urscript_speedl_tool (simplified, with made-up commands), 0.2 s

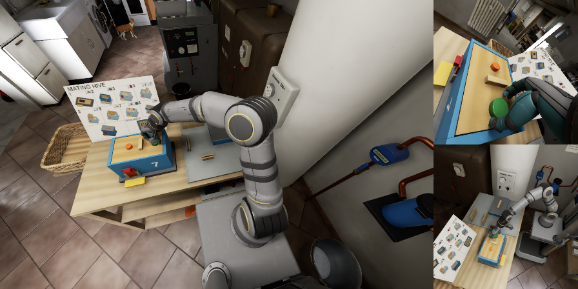R -280 529 400, 0 100 0, -91 0 41, 52, tips 14 9 104, 18 70 105, 4 76 105. Base. Camera 695, 0 82 58, 100 0 0

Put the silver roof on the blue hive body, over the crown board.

speedl(in_tool([-0.045, -0.040, -0.103, 0.00, -0.01, 0.13]), a=5)
rq_move(119)
set_thumb([-0.002, -0.056, 0.005])
set_index([0.000, 0.036, 0.000])
set_middle([0.000, -0.003, 0.003])
set_base([0.000, 0.000, 0.00])
